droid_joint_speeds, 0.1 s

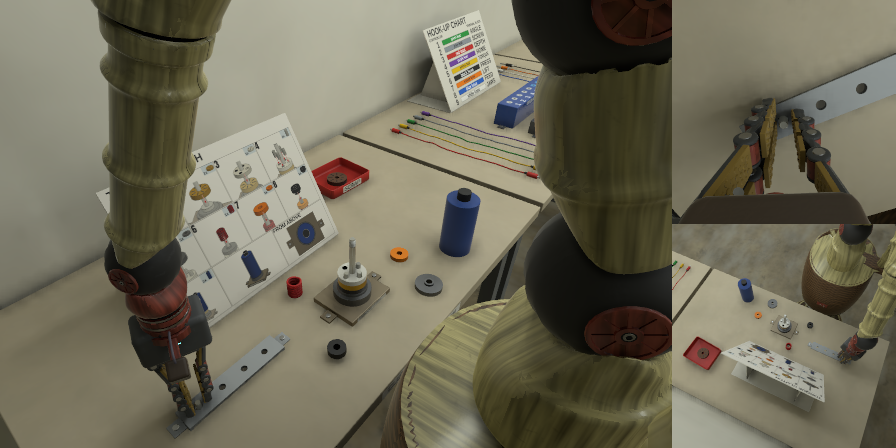R joints -26 16 43 100 0 20 48, 451 202 31, 0 0 -100, -37 -93 0, 15. Torso joints 258. Base. Camera 31 339 638, 53 -60 -60, -76 -65 -2

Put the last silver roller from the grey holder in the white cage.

[0.00, 0.02, 0.00, -0.02, -0.01, 0.01, 0.02, 1.00, 0.000, 0.000, 0.000, 0.00]
